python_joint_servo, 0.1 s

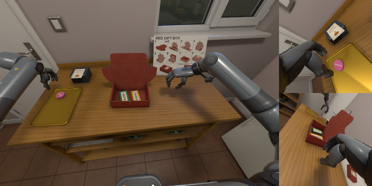R joints 26 63 -14 107 99 -70 -37, 564 -236 984, 6 16 -99, 39 91 17, 30, tips 17 24 124, 26 70 125, 6 70 124, -15 71 121. L joints 31 62 -15 83 51 -71 12, 649 502 975, -6 13 -99, -100 -7 5, 67, tips 17 -5 124, 27 -88 125, 6 -88 125, -16 -88 121. Torso joints 649. Base. Head -4 47. Camera 130 -5 1403, 68 -5 -73, -7 -100 0
right.servo_j([0.454, 1.105, -0.248, 1.863, 1.730, -1.217, -0.647])
right.gripper.move(0.030)
right.move_thumb(0.017, 0.024, 0.124)
right.move_index(0.026, 0.070, 0.125)
right.move_middle(0.006, 0.070, 0.124)
right.move_ring(-0.015, 0.071, 0.121)
left.servo_j([0.541, 1.080, -0.261, 1.454, 0.888, -1.247, 0.213])
left.gripper.move(0.067)
left.move_thumb(0.017, -0.005, 0.124)
left.move_index(0.027, -0.088, 0.125)
left.move_middle(0.006, -0.088, 0.125)
left.move_ring(-0.016, -0.088, 0.121)
torso.move(0.649)
base.move(0.000, 0.000, 0.000)
head.move(-0.071, 0.821)

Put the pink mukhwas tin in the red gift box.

right.servo_j([0.454, 1.105, -0.248, 1.862, 1.731, -1.218, -0.648])
right.move_middle(0.006, 0.071, 0.124)
right.move_ring(-0.015, 0.070, 0.121)
left.servo_j([0.554, 1.077, -0.268, 1.422, 0.885, -1.232, 0.194])
left.move_index(0.027, -0.089, 0.125)
left.move_middle(0.006, -0.089, 0.125)
left.move_ring(-0.016, -0.087, 0.121)
